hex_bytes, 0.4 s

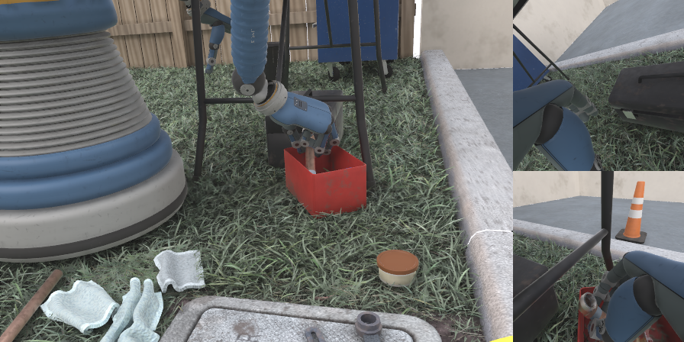R 118 427 1289, 3 87 49, 100 2 -9, 21, tips 26 52 197, 41 100 199, 11 99 200, -18 68 90. L -114 249 1796, 0 100 0, -87 0 -49, 154, tips 26 17 196, 37 -167 198, 7 -168 200, -22 -169 194. Camera 561, -3 35 93, 100 8 0

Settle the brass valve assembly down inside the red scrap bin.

79E8377EB81D7417FAF4C800800800800800800800800800800800800800800800800800800000800800800800800800800800800800800800
